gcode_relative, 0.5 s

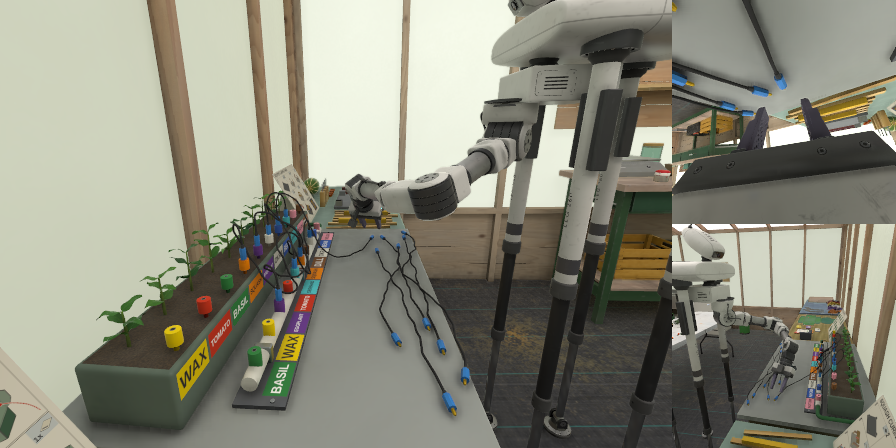R 604 -208 60, -21 -62 -75, 95 -32 -1, 46. Base. Camera 630 975 413, 9 -96 -28, -100 -8 -2

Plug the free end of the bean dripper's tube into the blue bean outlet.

G91 G1 X-1.9 Y-0.9 Z-16.4 A-2.4 B0.7 C3.2 S46.4
